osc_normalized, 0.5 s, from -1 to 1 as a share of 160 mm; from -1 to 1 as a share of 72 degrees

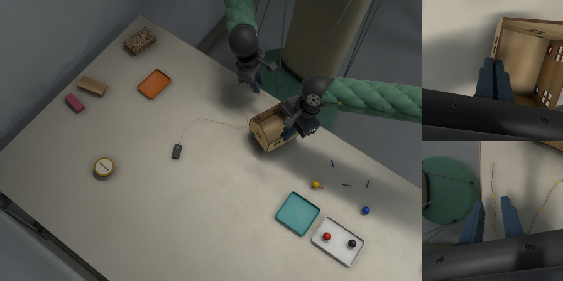R 421 98 851, -11 29 -95, 94 34 0, 24. L 507 283 880, 32 -8 -94, -25 -97 0, 2. Camera 1079 523 2114, -30 -29 -91, -70 72 0

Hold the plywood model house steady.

[0.002, -0.001, -0.001, 0.000, 0.000, 0.000, 0.56, -0.099, 0.048, -0.116, -0.002, 0.002, -0.021, 1.00]
